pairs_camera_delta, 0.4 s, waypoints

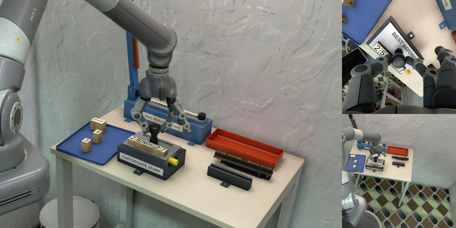R -50 38 1590, -7 88 47, 96 -6 26, 28, tips 0 -28 175, 30 94 176, 0 24 178, -30 97 176. Base. Camera 903, 7 -88 -46

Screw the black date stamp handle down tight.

position x=+0 y=+0 z=-1 rotation rx=-1.6 ry=+15.5 rz=+8.1 grip=-14 thumb thumb_x=+0 thumb_y=+23 thumb_z=-9 index index_x=+0 index_y=+0 index_z=+0 middle middle_x=+0 middle_y=-35 middle_z=-16 ring ring_x=+0 ring_y=+0 ring_z=+0 | base forward=+0 left=+0 turn_left=+0.0
